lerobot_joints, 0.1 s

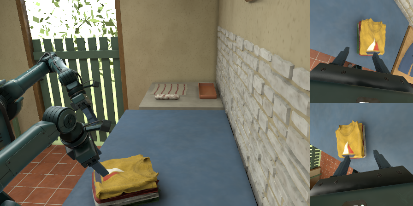R joints 87 64 -70 116 -86 74 42, 468 -201 1043, 35 40 -85, 25 -91 -33, 70. L joints 124 52 -110 127 90 -58 -102, 433 122 1042, 43 -32 -85, -5 -94 33, 70. Torso joints 361. Base. Camera 538 -897 1449, 13 94 -32, 99 -16 -4
{"right_j1.pos": 86.8, "right_j2.pos": 63.9, "right_j3.pos": -70.0, "right_j4.pos": 115.6, "right_j5.pos": -85.8, "right_j6.pos": 74.1, "right_j7.pos": 41.7, "right_grip.pos": 64, "left_j1.pos": 123.6, "left_j2.pos": 52.4, "left_j3.pos": -110.2, "left_j4.pos": 127.1, "left_j5.pos": 90.0, "left_j6.pos": -58.0, "left_j7.pos": -101.7, "left_grip.pos": 64, "t1.pos": 361.0, "forward.pos": 0.0, "left.pos": 0.0, "turn_left.pos": 0.0}

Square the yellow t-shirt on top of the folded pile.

{"right_j1.pos": 89.3, "right_j2.pos": 68.1, "right_j3.pos": -68.2, "right_j4.pos": 120.5, "right_j5.pos": -84.8, "right_j6.pos": 77.5, "right_j7.pos": 45.1, "right_grip.pos": 64, "left_j1.pos": 128.2, "left_j2.pos": 54.4, "left_j3.pos": -109.7, "left_j4.pos": 129.8, "left_j5.pos": 93.7, "left_j6.pos": -61.5, "left_j7.pos": -102.8, "left_grip.pos": 64, "t1.pos": 362.5, "forward.pos": 0.0, "left.pos": -0.1, "turn_left.pos": 0.0}
